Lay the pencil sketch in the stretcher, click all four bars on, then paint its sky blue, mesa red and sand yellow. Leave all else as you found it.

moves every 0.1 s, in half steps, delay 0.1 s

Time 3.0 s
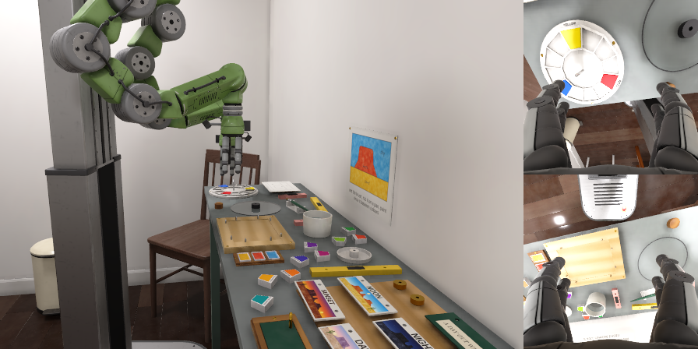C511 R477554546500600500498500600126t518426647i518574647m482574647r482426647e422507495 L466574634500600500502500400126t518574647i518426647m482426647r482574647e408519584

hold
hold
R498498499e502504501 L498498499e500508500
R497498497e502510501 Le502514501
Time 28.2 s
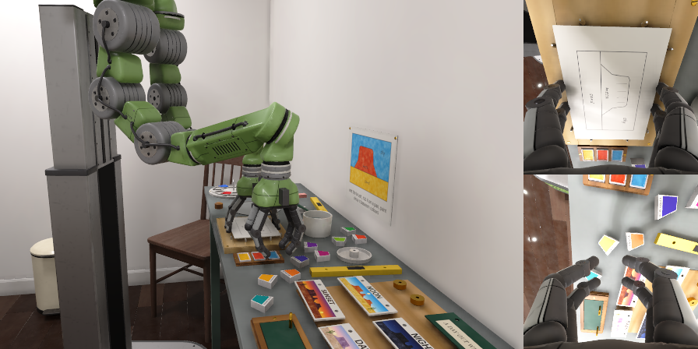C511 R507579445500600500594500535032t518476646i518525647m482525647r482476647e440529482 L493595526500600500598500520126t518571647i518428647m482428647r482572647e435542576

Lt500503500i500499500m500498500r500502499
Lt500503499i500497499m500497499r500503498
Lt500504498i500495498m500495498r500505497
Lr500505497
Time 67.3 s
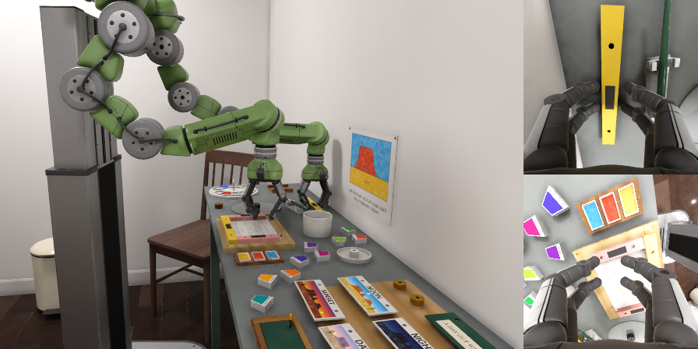C511 R504579503499600500401499515029t518477646i518522646m482523647r482477646e428528494 L547599598500600500402500481032t518524647i518476646m482475647r482524646e471523594

R565500417499534497500
R543500407499534497500
R523498398499534497500
R503498394498532499500
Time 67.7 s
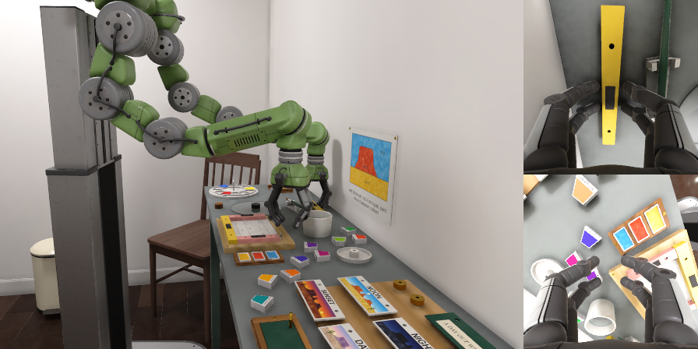C511 R518579486500600500407499538029t518477647i518522646m482523647r482477647e441527491 L547599598500600500402500481032t518524647i518476646m482475647r482524646e471523594

R490498394498532499500
R475500395500530500500
R466500396498530499500
R455500402498532499500
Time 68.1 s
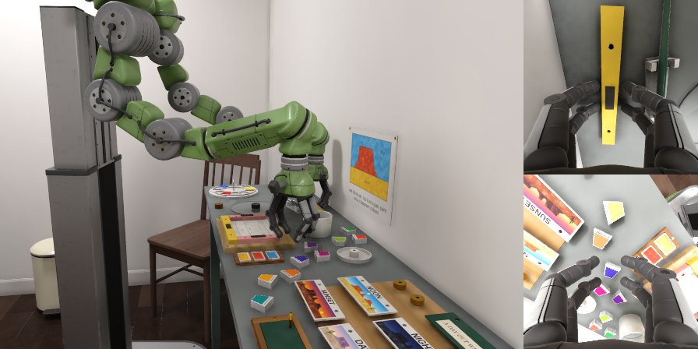C511 R517579464500600501419499558029t518477647i518522646m482523647r482477647e443527486 L547599598500600500402500481032t518524647i518476646m482475647r482524646e471523594

R444498409498532499500
R433498417498530499500
R424498423497530501500
R417500426499530502500
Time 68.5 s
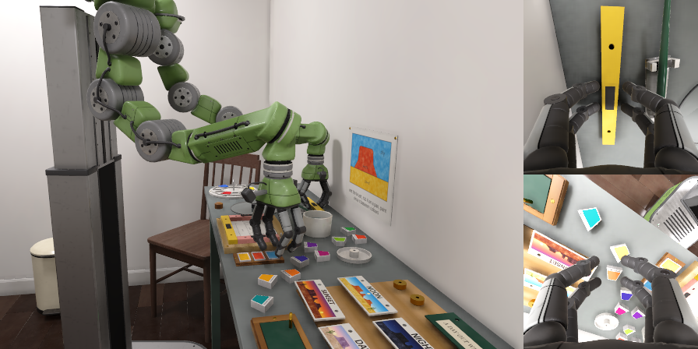C511 R506579445501600500434500575029t518477647i518522646m482523647r482477647e439528482 L547599598500600500402500481032t518524647i518476646m482475647r482524646e471523594

R415498430499530502500
R414500432499530502500
R414500432499530502500
R414500432499530502500
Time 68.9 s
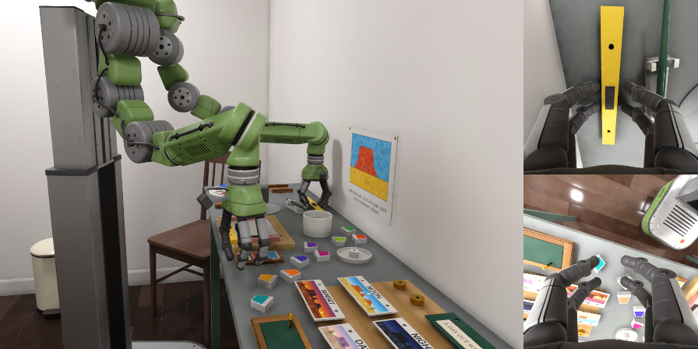C511 R489579429500600500452500588029t518477647i518522646m482523647r482477647e433529481 L547599598500600500402500481032t518524647i518476646m482475647r482524646e471523594

R412498433497528501500e482492491
R410498439497528501500
R406498442500530500500
R404500447500530500500
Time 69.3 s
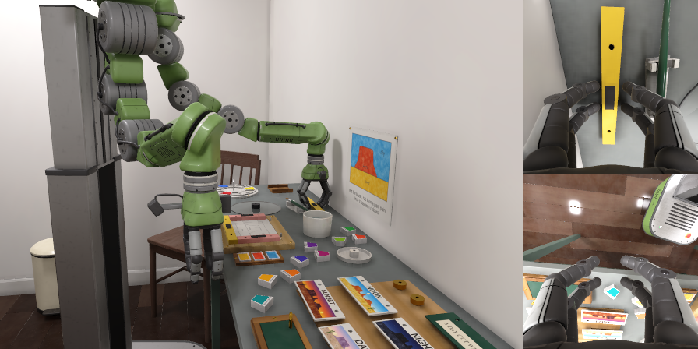C511 R471579415500600500471500596029t518477647i518522646m482523647r482477647e429528479 L547598598500600500402500481032t518524647i518476646m482475647r482524646e471522594

R404498449499530502500
R403498451499528502500
R404498454499528502500
R407500457499530502500
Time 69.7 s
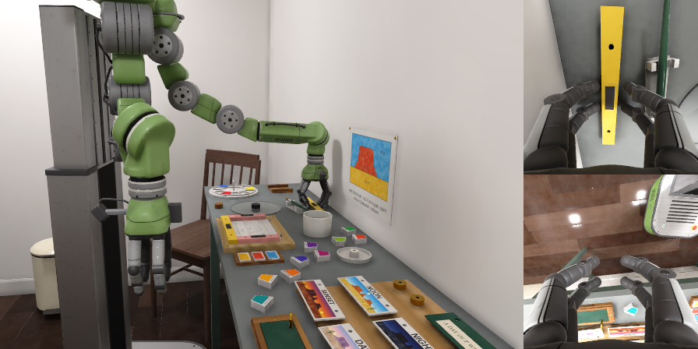C511 R451579404501600501492499600029t518477647i518522646m482523647r482477647e425527476 L547599598500600500402500481032t518524647i518476646m482475647r482524646e471523594

R413500459497528501500
R430498465497524501500
R450498475499518502500
R474498488
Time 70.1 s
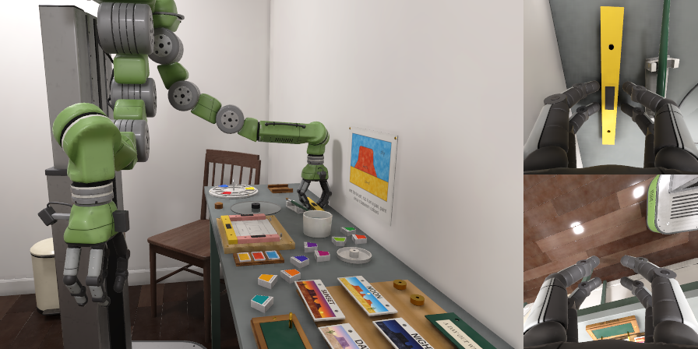C511 R434579395501600500512500599029t518477647i518522646m482523647r482477647e422527471 L547599598500600500402500481032t518524647i518476646m482475647r482524646e471522594

R491498497
hold
hold
hold
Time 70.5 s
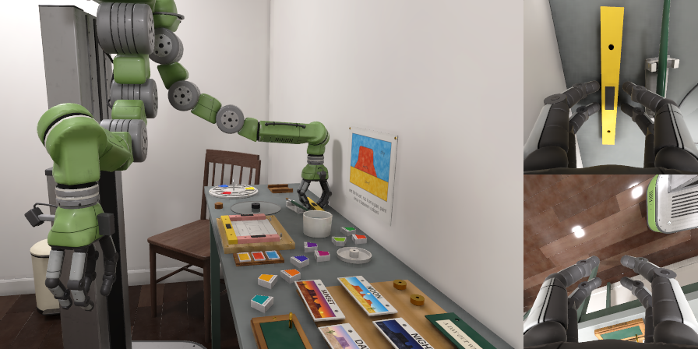C511 R430579393500600500516500599029t518477647i518522646m482523647r482477647e422527469 L547599598500600500402500481032t518524647i518476646m482475647r482524646e471522594

hold
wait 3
Lt500495500i500504500m500506500r500495500
L499498504
Lt500495500
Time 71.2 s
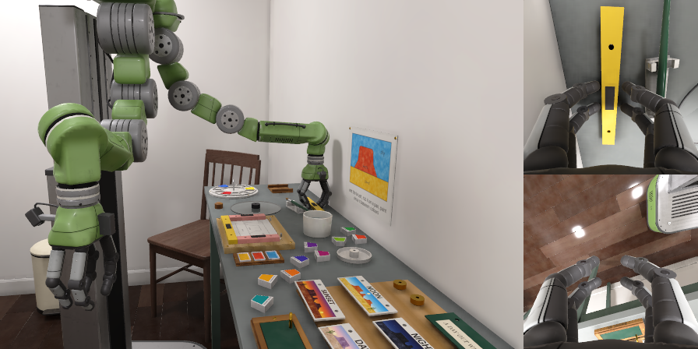C511 R430579394500600500516500599029t518477647i518522646m482523647r482477647e422527469 L547599598500600500402500481028t518522647i518478646m482478647r482522646e471522594

Lt500495500i500504500m500506500r500495500
Lt500495500i500504500m500506500r500495500
Lt500499500i500504500m500501499
Lt500490496i500513495m500515494r500487495
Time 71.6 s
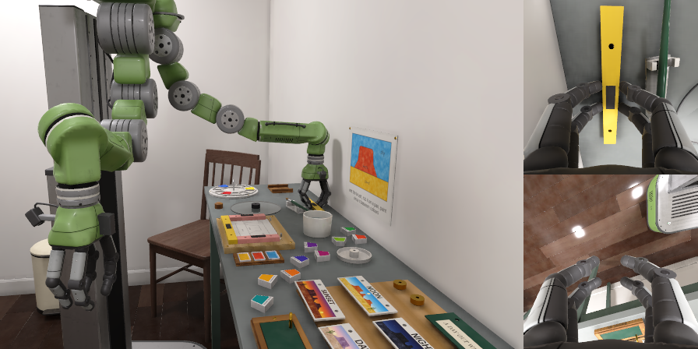C511 R430579394500600500516500599029t518477647i518522646m482523647r482477647e422527469 L547598599500600500402500481021t518518647i518481647m482481648r482519647e471522595

Lt500472485i500538478m500540476r500462477
Lt500458470i500553455m500555453r500447454
Lt500456465i500556448m500557445r500444447
Lt500457466i500555449m500557446r500445448
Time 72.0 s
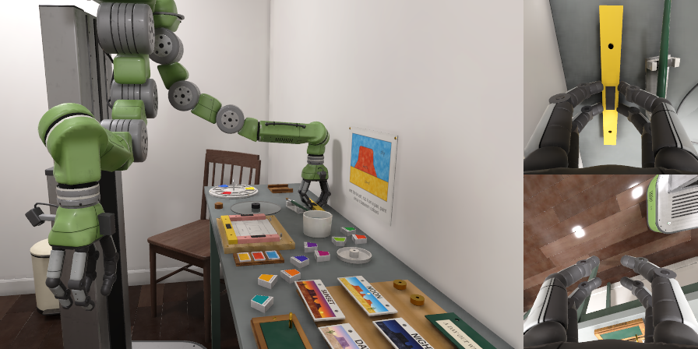C511 R431579394500600500516500599029t518477647i518522646m482523647r482477647e422527469 L547599599500600500402500481017t519515645i518483645m482483646r482516645e471522595

Lt500458468i500556449r500446450
Lr500446451
Lt500459469
L498486499
L496464499e494500498
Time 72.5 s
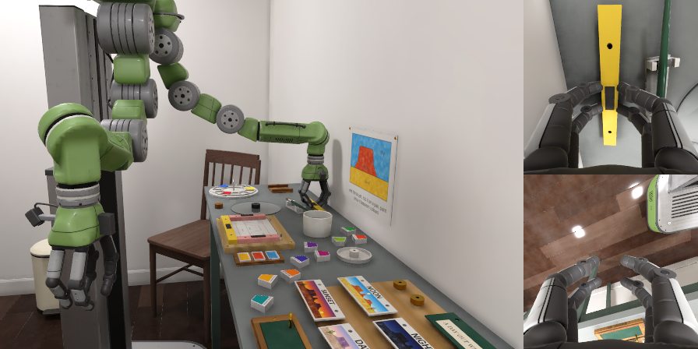C511 R430579394500600500516500599029t518477647i518522646m482523647r482477647e422527469 L547598598500600500402500481016t519514644i518482645m482483646r482515644e471522595

L492442488e488502493
L481424470
L469424450
L461436432
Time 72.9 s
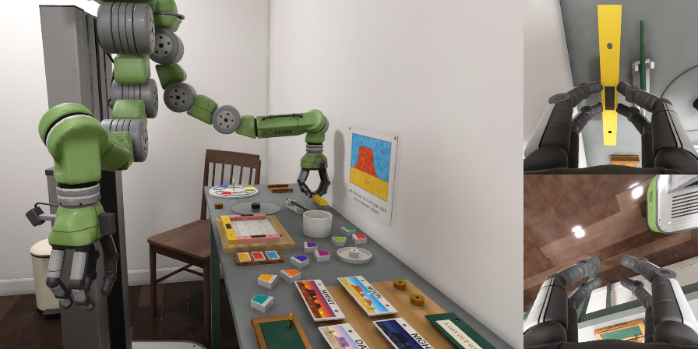C511 R431579394500600500516500599029t518477647i518522646m482523647r482477647e422527469 L545586594501600500402501481016t519514644i518482645m482483646r482515644e468523593

L455460421
L451482413
L451496409
L449500408
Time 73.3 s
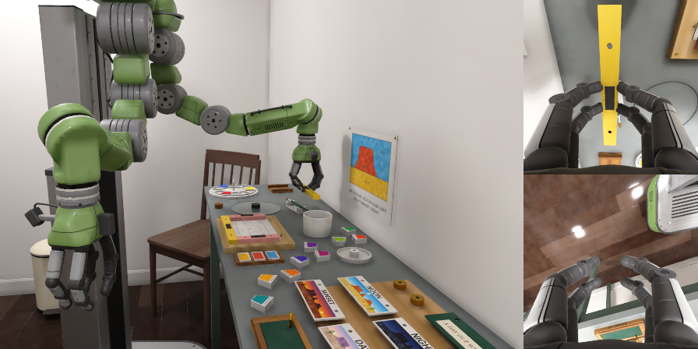C511 R430579393500600500516500599029t518477647i518522646m482523647r482477647e422527469 L536579577501600500402501481016t519514644i518482645m482483646r482515644e460523587

L449500408
L448498410
L448498410
L450500411499498502500
